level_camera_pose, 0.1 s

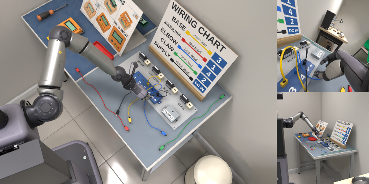R 69 1198 541, 38 91 18, 63 -11 -77, 14, tips 13 20 105, 13 58 106, 5 37 62, -8 34 56. Base. Camera 1286, 2 91 42, 100 -2 0
R517800385538591518563489423014t500500500i500500500m500500500r500500500 B500500500

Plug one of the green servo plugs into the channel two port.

R523799367514599501563492423014m500499500
